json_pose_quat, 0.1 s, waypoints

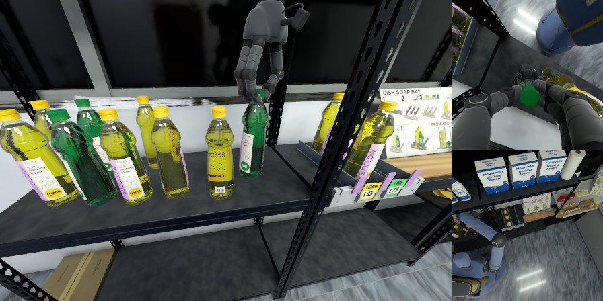R 565 39 288, -2 3 -100, -76 65 3, 20, tips 0 -22 176, 15 20 177, -15 22 178. Base. Head 14 29. Camera 142 20 350, 85 22 -48, 25 -97 0
{"arm": {"position": [0.565, 0.039, 0.288], "rotation": [0.004, 0.419, -0.908, -0.017], "gripper": 0.020, "thumb": [0.000, -0.022, 0.176], "index": [0.015, 0.020, 0.177], "middle": [-0.015, 0.022, 0.178]}, "base": [0.000, 0.000, 0.000], "head": [0.249, 0.499]}

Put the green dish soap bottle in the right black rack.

{"arm": {"position": [0.526, 0.014, 0.294], "rotation": [0.006, 0.489, -0.872, -0.012], "gripper": 0.006, "thumb": [0.000, -0.001, 0.167], "index": [0.015, 0.005, 0.172], "middle": [-0.015, 0.003, 0.170]}, "base": [0.000, 0.001, 0.000]}
